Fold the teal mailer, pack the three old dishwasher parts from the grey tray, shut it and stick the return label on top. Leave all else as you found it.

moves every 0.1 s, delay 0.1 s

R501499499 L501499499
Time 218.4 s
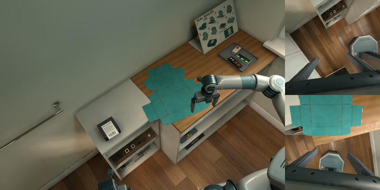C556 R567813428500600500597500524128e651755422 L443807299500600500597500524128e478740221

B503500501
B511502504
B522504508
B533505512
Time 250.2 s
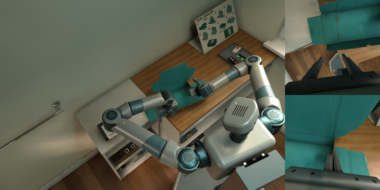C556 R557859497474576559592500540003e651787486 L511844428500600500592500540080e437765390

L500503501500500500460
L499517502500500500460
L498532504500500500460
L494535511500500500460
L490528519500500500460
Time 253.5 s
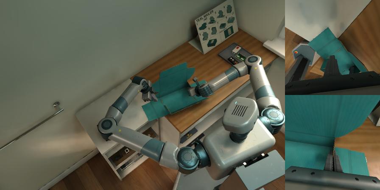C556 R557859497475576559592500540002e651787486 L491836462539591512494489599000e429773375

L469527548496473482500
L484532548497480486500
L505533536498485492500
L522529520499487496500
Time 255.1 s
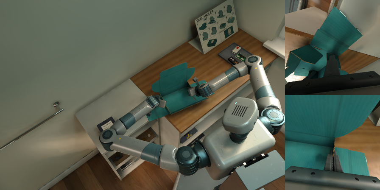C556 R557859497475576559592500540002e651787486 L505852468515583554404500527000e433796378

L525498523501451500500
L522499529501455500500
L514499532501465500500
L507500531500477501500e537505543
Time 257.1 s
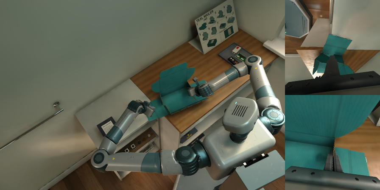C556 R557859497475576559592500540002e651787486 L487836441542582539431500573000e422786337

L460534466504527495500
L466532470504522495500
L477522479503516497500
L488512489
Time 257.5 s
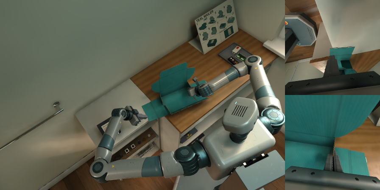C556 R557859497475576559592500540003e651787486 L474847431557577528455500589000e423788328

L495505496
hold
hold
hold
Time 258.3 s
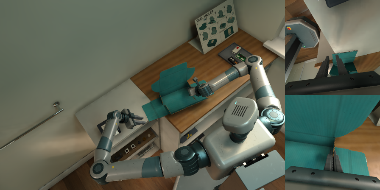C556 R557859497474577559592501540002e652787486 L471852430559577525461500592052e423789329

R502497500494500507500 L505521502500500500540
R502496500495500507500 L507516502500500500540
L514509504500500501532
R501497499498500504500 L521504507
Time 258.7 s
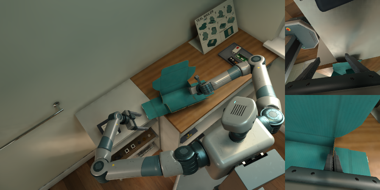C556 R557858497469578554591509540002e658787485 L472858431560576525461501592125e423791331

L527501511
R501500499500500501500 L528499512
R501503499501500498500 L523490509
R500505499503500495500 L515480506
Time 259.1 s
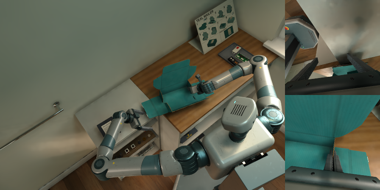C556 R557858497468578553591511540002e658787485 L480859434559577525461500592124e423793335

R500507499504500493500 L512471504501500502500
R499509499504500493500 L513468505501500505500
R500511499502500494500 L516467506501500508500
R501514499 L519468509501500509500
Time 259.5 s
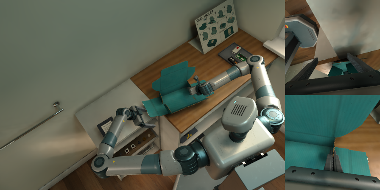C556 R557859497473578557592503540002e652787486 L484850435556579525461498592124e423790338

R501516499 L522471510503500510500
R501518499 L524475510504499512500
L526479510505499513500
L527482511505499513500
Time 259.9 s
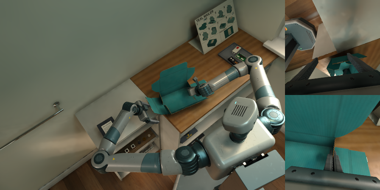C556 R557859497474577559592500539002e651788486 L491841438546584528461491592125e423787344

L528486511505499513500
L529490511505499514500e505495539
R501518499 L529493511504498514500e507495544
L529495511504498514500
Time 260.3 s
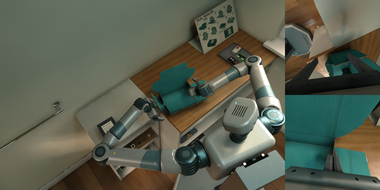C556 R557859497475576559592500539003e651788486 L500837441533588534462479590124e424785356

L528499511503497513500
L528503511503498512500
L528505511503497511500
L527506511503498510500
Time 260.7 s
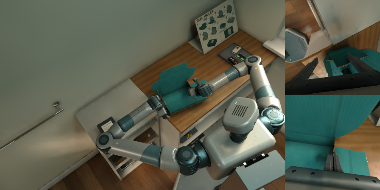C556 R557859497475576559592500539002e651788486 L509837444518591538462470588124e429786372

L523508510501498509500
L518509508500498508500
L513511507499498507500
L511511505499498506500
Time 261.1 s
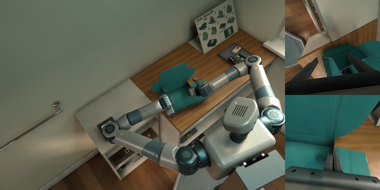C556 R557859497475576559592500539002e651788486 L516839447508591540463465586125e436788386

L509512504499498505500
L507512503499499504500
L504512502499500503500
L502512503499500503500
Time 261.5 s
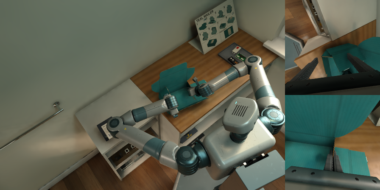C556 R557859497475576559592500539002e651787486 L519842448501591541463463585125e440790392

L496510512e504500506
L491507524498500501500
L486504533497500500500
L486503536496500499500
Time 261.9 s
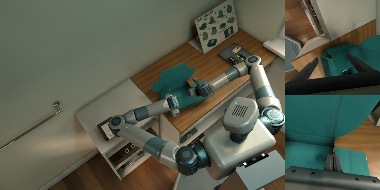C556 R557859497475576559592500539002e651788486 L518845452499591540464462585124e441790394

L495503530494499499500
L505504523491499499500
L513504517488499499500
L515503513487499499500
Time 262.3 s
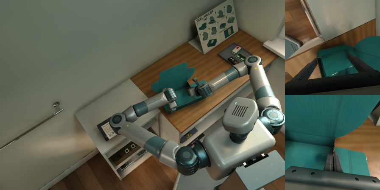C556 R557859497475577559592500539002e651788486 L517845461499594534463469587125e444788399

L512505508485501500500
L508506503484503500500
L502509500483506501500
L498510496483509501500
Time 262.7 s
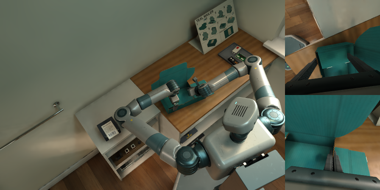C556 R557859497475577559592500539002e650788486 L520846463499598520463481591125e449787406

L492510489486522501500
L486511481490536500500
L481511477493547500500
L478511477494552500500
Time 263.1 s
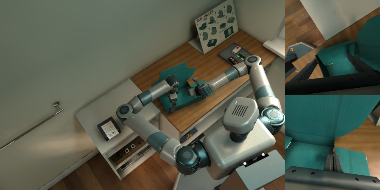C556 R557859497475577559592500539002e650788486 L518849460499600505490495599125e450786406

L476512484495553500500
L475513491496553500500
L475513498497552500500
L475513503498552500500e492496490
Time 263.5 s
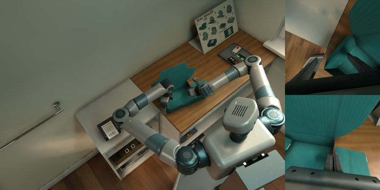C556 R557859497475577559592500539002e651788486 L510853456500600501547499588125e445786400

L477513507499551501500
L479512509500548501500
L486510507500535501500
hold
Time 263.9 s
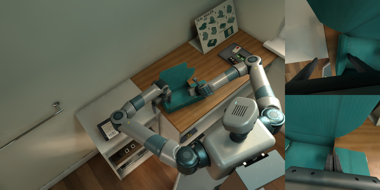C556 R557859497475577559592500539002e651788486 L503857458500600500587500549125e443785398

hold
hold
L499501500499501500500
hold
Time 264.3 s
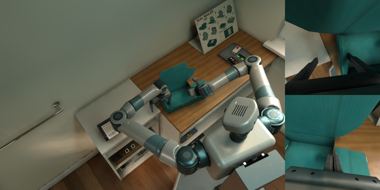C556 R557859497475577559592500539002e651788486 L502857458500600500592500539125e443785398

hold
hold
L505501503506500503460
L511501506512500506460
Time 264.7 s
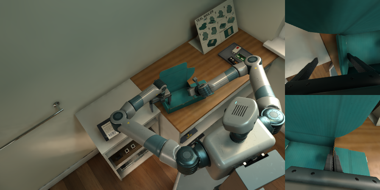C556 R557859497475577559592500539002e651788486 L502857458500600500592500539125e443785398

L516500508516500508460
L515499507516500508460
L513499506512500505460
L505500502506500504460
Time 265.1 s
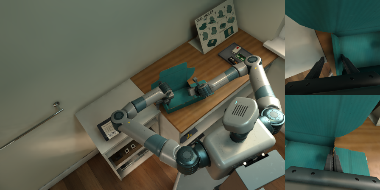C556 R557859497475577559592500539002e650788486 L508857461494598517592499539046e444786399

L502501500502500502463
hold
hold
hold
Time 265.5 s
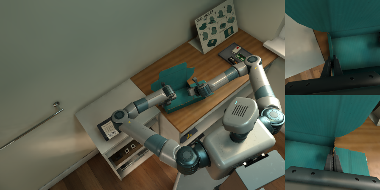C556 R556859496475577559592500539002e650787486 L509857461491597521592500539009e444786400

L501504500499500500497
L502506501
L502509501
L502513501
L502517501
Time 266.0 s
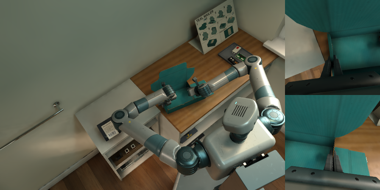C556 R556859496475577559592500539002e650787486 L509857461491597521592500539009e445786400

L502521501500499500504
L502522501500499499500
L502522501
L502518501500499499505
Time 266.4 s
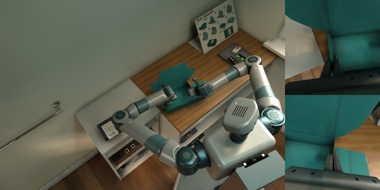C556 R556859496475577559592500539002e650788486 L509860461491597521592500539010e445788400

L502515501499499500504
hold
hold
hold
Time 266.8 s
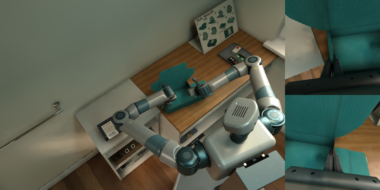C556 R556859496475577559592500539002e650788486 L509860461491597521592500539009e445788400

hold
hold
R503518500497499499524
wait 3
R508512500
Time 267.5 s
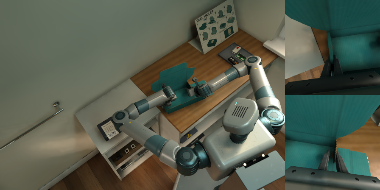C556 R555859496473577558591501541024e651788486 L509860461491597521592500539009e445788400

R510501494e501492501
R513485487496501497500e502483502
R515466479495502497500e501472503
R514447476492501496500
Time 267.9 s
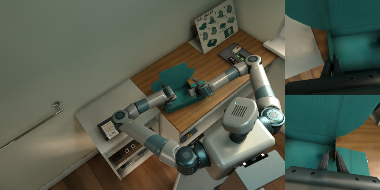C556 R558857493475579557592500540026e651784487 L509860461491597521592500539009e445788400

R514440475485501493500
R521449471478500490500
R532467464472500487500
R543486457469500486500
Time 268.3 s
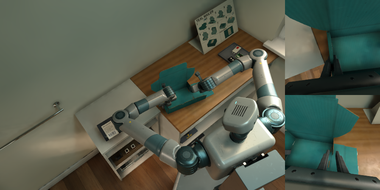C556 R563840485481588543592500539026e655769487 L509860461491597521592500539009e445788400

R549498455469500486500
R546502457471500488500
R539503464476500490500
R528502474482500492500
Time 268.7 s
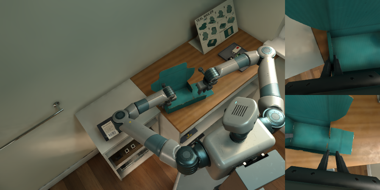C556 R578839471494599512592500539026e663767485 L509860461491597521592500539009e445788400

R516502485
hold
hold
hold
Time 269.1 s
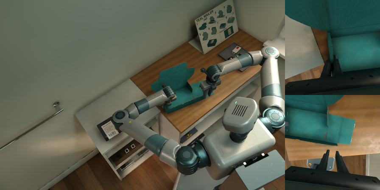C556 R583839466500600501592500539026e665768485 L509860461491597521592500539009e445788400

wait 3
R500501501
hold
R501501501
hold
hold
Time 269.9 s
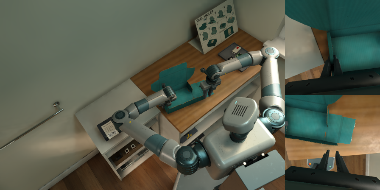C556 R583839466500600500592500539026e665768485 L509860461491597521592500539009e445788400

hold
R499510501500500500474
R499521502
R498534505e498516501
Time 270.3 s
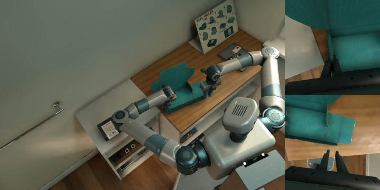C556 R583842466500600500592500539000e665770485 L509860461491597521592500539009e445788400

R497539509e496520500
R495533514
R493522518
R491512524
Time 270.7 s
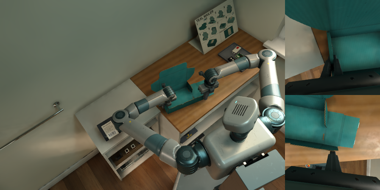C556 R582853469500600500592500539000e664775485 L509860461491597521592500539009e445788400

R487505527
R482502527
R475501525
R468500519
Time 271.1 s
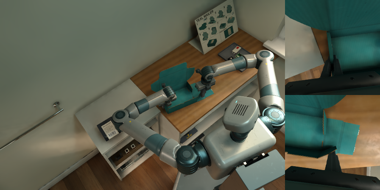C556 R577854478500600500592500539000e660776486 L509860461491597521592500539009e445788400

R463500511
R463500503
R466500496
R470500489
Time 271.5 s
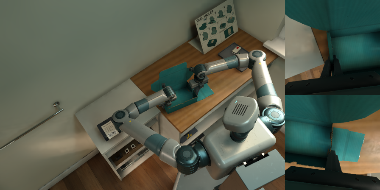C556 R565854480500600500592500539000e649776487 L509860461491597521592500539009e445788400

R474500483
R479500479e476499501
R484500476
R490500477
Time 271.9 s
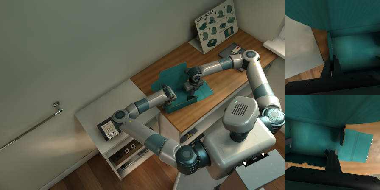C556 R558854474500600500592500539000e640777488 L509860461491597521592500539009e445788400

R495498482
R500488496
R503474509499502500500
R507455517499510500500
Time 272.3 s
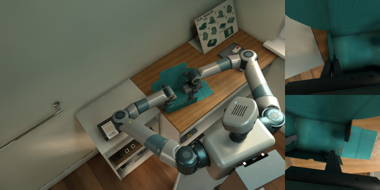C556 R556851471500600500592500539000e639775488 L509860461491597521592500539009e445788400

R513445518497520501500
R525452517493532505500
R538469516487540509500e568495494
R549486516483546512500e587507487
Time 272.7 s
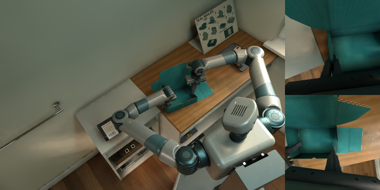C556 R561836476497600497599504516000e645768488 L509860461491597521592500539009e445788400

R554495516480548514500
R555500515479549515500
R555502516479548515500
R557508516478546514500
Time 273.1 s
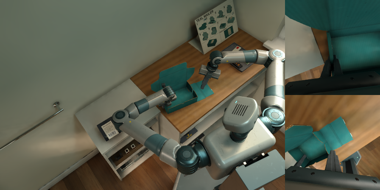C556 R581835481471594482587518455000e683773479 L509860461491597521592500539009e445788400

R560516517477544513500
R561526518476539511500
R560533518476533509500
R553533515479526507500
